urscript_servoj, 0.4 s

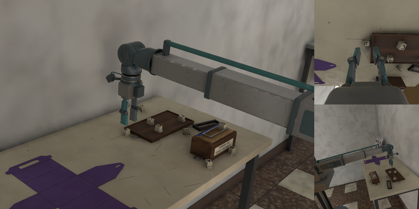R joints -3 92 225 181 0 -93 -1, 913 45 64, -1 0 -100, 7 -100 0, 34. Torso joints 617. Base. Camera 19 989 659, 59 -71 -38, -75 -66 8
servoj([-0.0532, 1.6107, 0.225, 0.181, -0.0021, -1.6157, -0.0147])
rq_move(166)
set_torso([0.617])
set_base([0.000, 0.000, 0.0000])

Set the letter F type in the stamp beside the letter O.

servoj([-0.0530, 1.5977, 0.225, 0.181, 0.0034, -1.5991, -0.0092])
set_base([0.000, 0.000, -0.0001])
